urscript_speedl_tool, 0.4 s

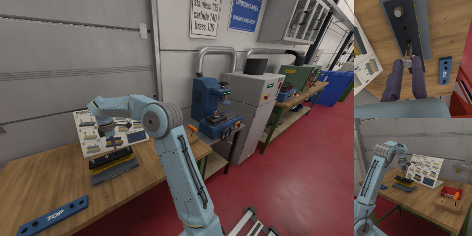R -325 396 470, 0 100 1, 56 1 -83, 17. Base. Camera 585, 0 48 88, 100 0 0

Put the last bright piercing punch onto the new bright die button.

speedl(in_tool([-0.010, -0.007, 0.003, 0.00, 0.00, 0.00]), a=5)
rq_move(255)
set_base([0.000, 0.000, 0.000])
